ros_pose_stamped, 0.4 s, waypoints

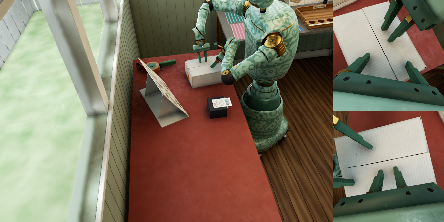R 446 -69 119, -4 41 -91, 99 11 1, 30. L 367 -37 120, 49 -31 -81, -54 -84 0, 100. Base. Camera 721 1659 1353, 2 -72 -70, -99 8 -11
right_pose: {position: {x: 0.4462, y: -0.0695, z: 0.1193}, orientation: {x: -0.651, y: -0.729, z: -0.146, w: 0.155}}
right_gripper: {position: 0.0299}
left_pose: {position: {x: 0.3670, y: -0.0367, z: 0.1196}, orientation: {x: 0.914, y: -0.268, z: 0.292, w: 0.085}}
left_gripper: {position: 0.0998}
base: {forward: 0.0000, left: 0.0000, turn_left: 0.000}

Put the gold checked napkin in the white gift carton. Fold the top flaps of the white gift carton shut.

right_pose: {position: {x: 0.4462, y: -0.0712, z: 0.1184}, orientation: {x: -0.651, y: -0.730, z: -0.143, w: 0.153}}
right_gripper: {position: 0.0300}
left_pose: {position: {x: 0.3661, y: -0.0381, z: 0.1148}, orientation: {x: 0.915, y: -0.270, z: 0.286, w: 0.087}}
left_gripper: {position: 0.1002}
base: {forward: 0.0011, left: 0.0000, turn_left: 0.000}
